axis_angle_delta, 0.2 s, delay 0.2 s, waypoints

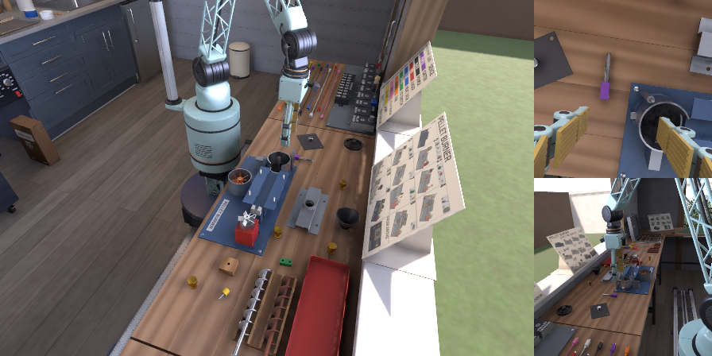R -306 -483 144, -2 1 -100, -100 -1 2, 97. Base. Camera -1314 -692 823, 72 21 -66, 30 -95 3

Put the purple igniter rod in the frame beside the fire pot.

position: 3.0 -1.7 -1.0; rotation: -0.35 -0.72 -0.60 2.1
base: 0.0 0.0 0.0
